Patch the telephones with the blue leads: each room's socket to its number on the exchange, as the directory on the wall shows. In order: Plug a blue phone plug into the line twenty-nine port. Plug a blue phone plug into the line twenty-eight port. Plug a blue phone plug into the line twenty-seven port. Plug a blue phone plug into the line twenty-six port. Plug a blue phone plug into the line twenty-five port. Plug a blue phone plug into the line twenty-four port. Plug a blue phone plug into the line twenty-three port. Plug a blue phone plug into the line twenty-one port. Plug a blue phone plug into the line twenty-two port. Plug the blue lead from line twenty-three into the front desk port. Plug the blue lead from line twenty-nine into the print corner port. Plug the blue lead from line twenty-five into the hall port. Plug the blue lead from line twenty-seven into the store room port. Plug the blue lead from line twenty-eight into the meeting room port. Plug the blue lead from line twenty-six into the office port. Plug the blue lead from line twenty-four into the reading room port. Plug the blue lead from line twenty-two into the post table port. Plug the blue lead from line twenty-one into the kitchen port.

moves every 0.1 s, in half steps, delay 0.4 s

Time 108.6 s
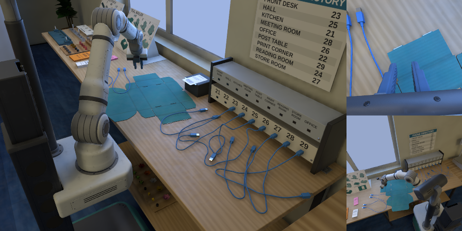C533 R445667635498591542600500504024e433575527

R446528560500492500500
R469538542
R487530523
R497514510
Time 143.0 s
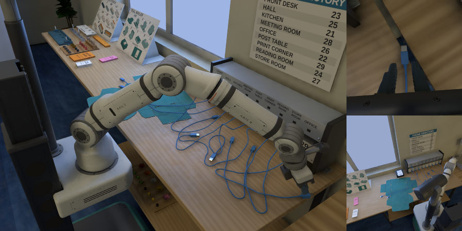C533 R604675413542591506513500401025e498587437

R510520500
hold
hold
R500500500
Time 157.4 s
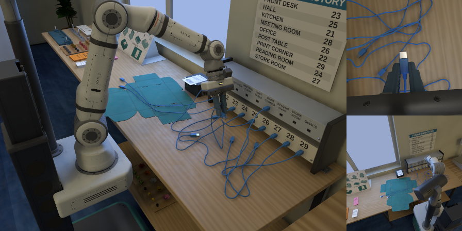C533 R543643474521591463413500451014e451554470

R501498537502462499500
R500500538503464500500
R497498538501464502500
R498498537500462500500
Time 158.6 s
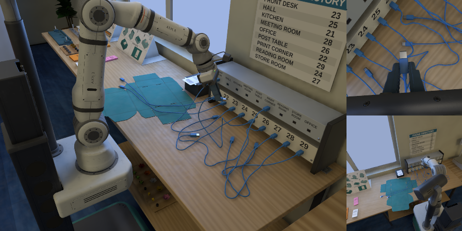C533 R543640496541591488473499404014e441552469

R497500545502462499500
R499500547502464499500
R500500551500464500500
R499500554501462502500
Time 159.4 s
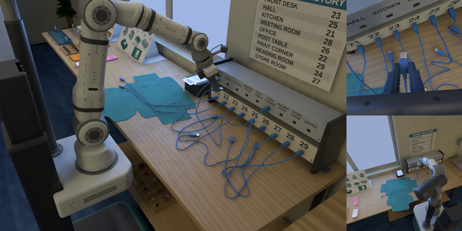C533 R543640517541591513531500405014e442552471

R524542537500490500500
R532522528
R529504518
hold
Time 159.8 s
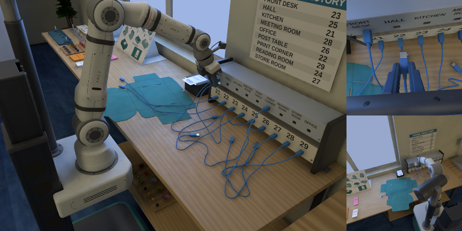C533 R543641529536591521551500414014e446554474

R503500500
hold
hold
R511498504502500499500
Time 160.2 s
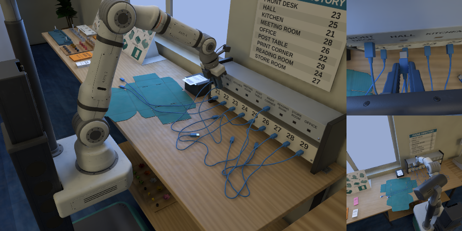C533 R549646535535591523555500416014e454557479

R522496508
R524496511
R519498511
R515500509
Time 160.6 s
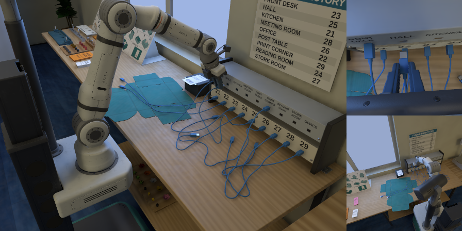C533 R549646535535591523555500416014e454557479

R515502509502500499500
R519502511502500496500
R520504512
R524506514502500496500
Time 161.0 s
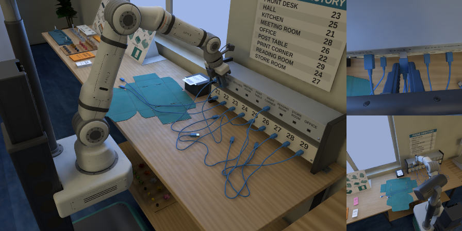C533 R553646538536590524555500416014e458558481

R524506514503500495500
R524508514
hold
R519506511502500496500
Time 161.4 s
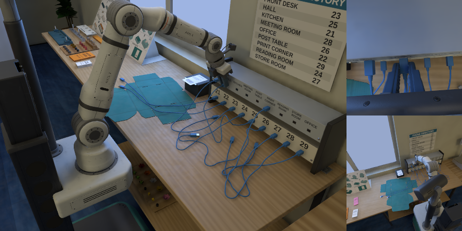C533 R555646539536590524555500417014e460559482

R511502507502500499500
R504500502
R499498498500500500500
hold
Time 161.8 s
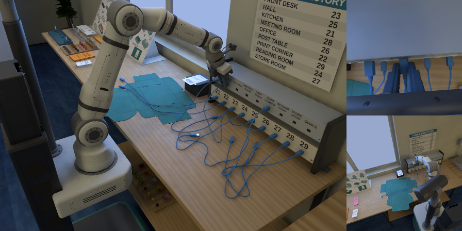C533 R556646539536590524555500416014e461560483

R499498498
hold
hold
R499498498498500501511
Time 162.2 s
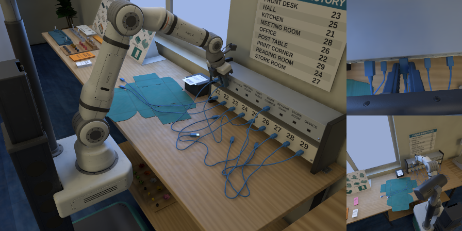C533 R556646539536590524555500416014e460559482

hold
R499498498500500500500
hold
R495492494
R489474483
R486466460500496500500
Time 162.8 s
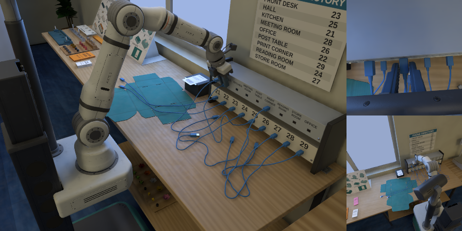C533 R556646539535591523555500416016e460559482

R488472430500488500500
R494486408500480500500
R498492400500474500500
R499498399500470500500
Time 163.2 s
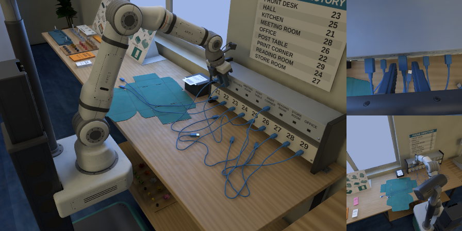C533 R554643537535591523555500416025e458558481

R498500397500468500500
R498500397500466500500
R499500399498464501500
R501500398498466501500
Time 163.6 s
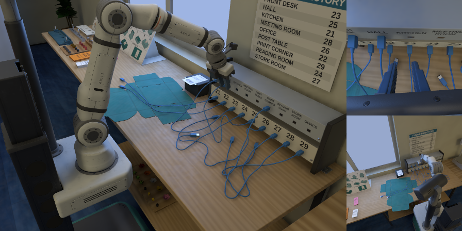C533 R553639520532590528565500424025e452555473

R500500396500468500500
R498502397500470500500
R501506398500472500500
R505528422497480500500
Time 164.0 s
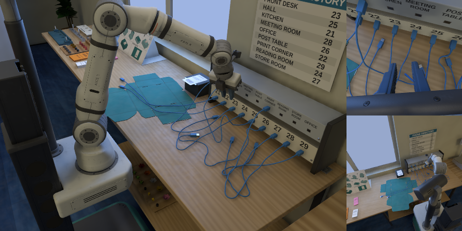C533 R552639498524590535582500443025e452554465

R507562464497490500500
R512586506
R513596530
R514594537
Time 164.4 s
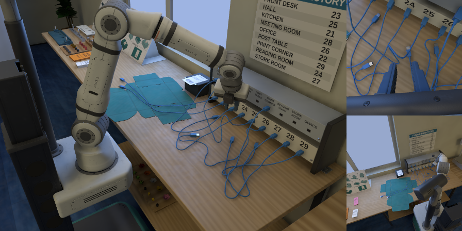C533 R552640476516590540593500462025e456556459

R514590540500500500500
R512578534
R508562527
R504538518
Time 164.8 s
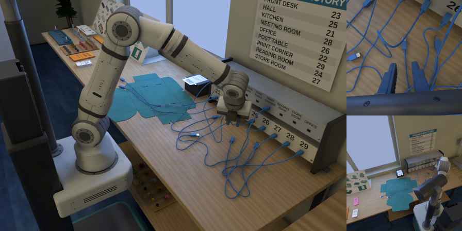C533 R555656474514591540594500467025e465559458

R502516509
hold
hold
hold
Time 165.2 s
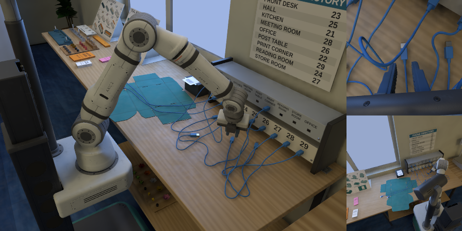C533 R557673481514591540594500467025e475564460

hold
R504510505
R506522511
R507532515
R506532513
R504528512
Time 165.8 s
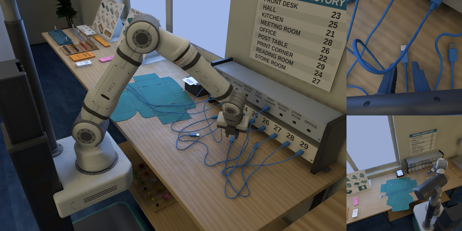C533 R558675482514591540594500467025e476565460

R503520510
R501512507
R501504502
hold
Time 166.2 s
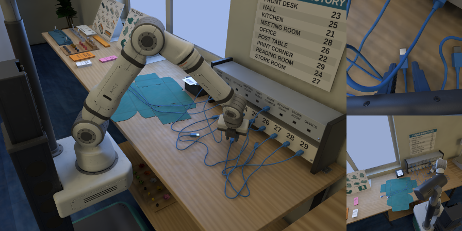C533 R559681485514591540594500467025e480568462

hold
R500498500500500500475
hold
hold
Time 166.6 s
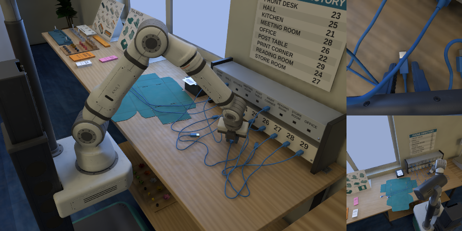C533 R559684486514591540594500467025e482569462

hold
hold
hold
R499498498
R495482491
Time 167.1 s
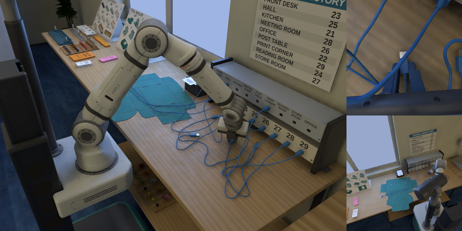C533 R559684486514591540594500467014e482569462

R492462481500502500500
R488440469500508500500
R486426460500514500500
R485414451500518500500
R482408448500522500500
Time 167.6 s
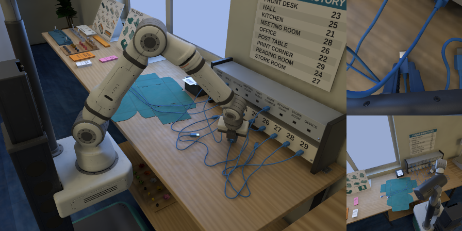C533 R559681485514591540594500466014e481568462

R482406448500526500500
R485408448498528501500
R498410448498528501500
R516418449500528500500
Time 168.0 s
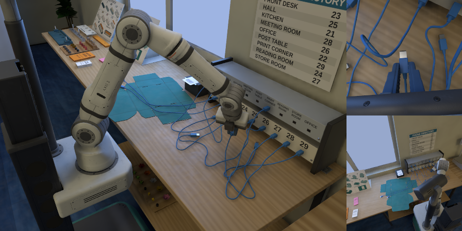C533 R556667478518591539591500458014e470562459

R551444458500530500500
R585472469500530500500
R606492480500528500500
R607498484500526500500
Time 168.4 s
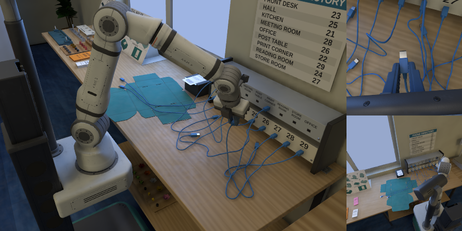C533 R554645465526591533579500439014e456556457

R606502486500522500500
R604508487499518498500
R588528495499512498500
R565544505
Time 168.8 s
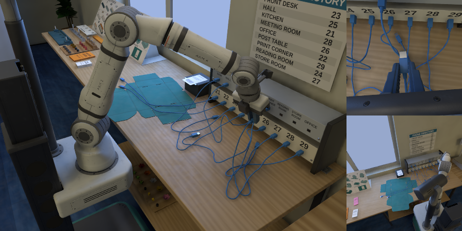C533 R572639459532591527564500424013e463559456

R550536514
R539514518
R523500513
R508498504500502500500
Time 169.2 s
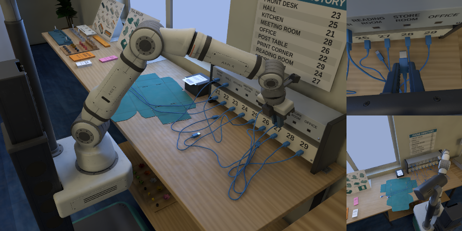C533 R591643457534591523555500417013e480568454

hold
hold
R509498505502500499500
R519496511
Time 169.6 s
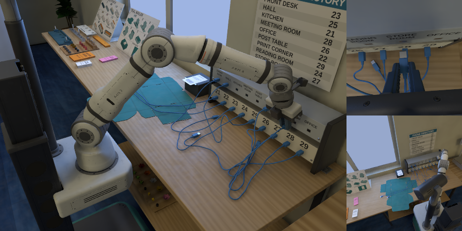C533 R598646460535591523555500417013e488574455

R520498512
R516498510
R515498509
R516502510500500497500
